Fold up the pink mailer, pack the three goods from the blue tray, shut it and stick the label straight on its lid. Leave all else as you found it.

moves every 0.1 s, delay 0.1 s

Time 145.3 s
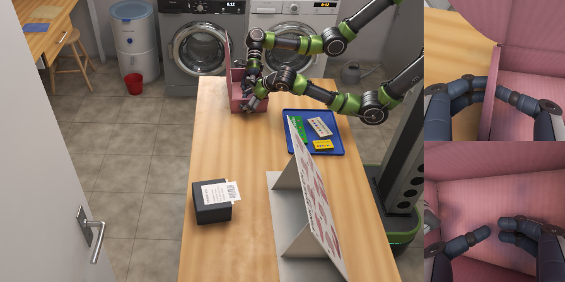C544 R533753594478592467485530594009t500486629i512513631m488512631e628711628 L524749561434574487488506599004t500507627i512487630m488486629e645724528

L500517501
L500521501
Rm500515508 L500523501
L501526501t500490494i500512495
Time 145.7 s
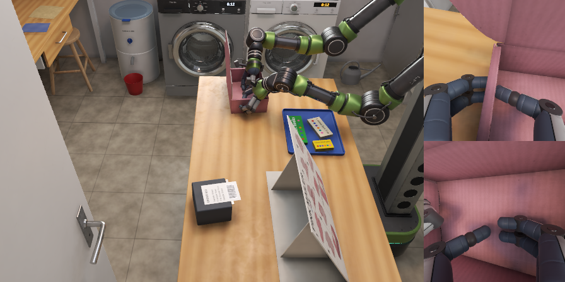C544 R533753593477591466484531594010t500486629i512513631m488513631e628711628 L524750561433573487487506599003t500507626i512487629m488486628e645724528

L501528500
L501531500
Rm500514507 L501532500
L502529500
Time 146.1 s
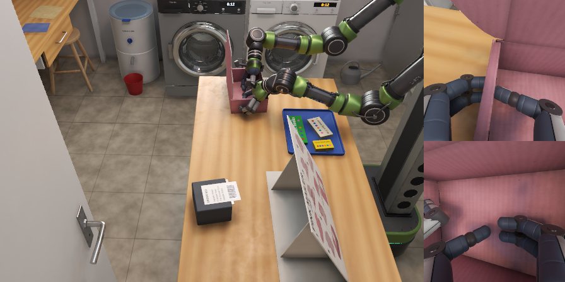C544 R533753593477591466484531594010t500486629i512513631m488513631e628711628 L524752561432573487487506599003t500505623i512486629m488485628e645724528

L502532500
Rm500513507
hold
L502528500
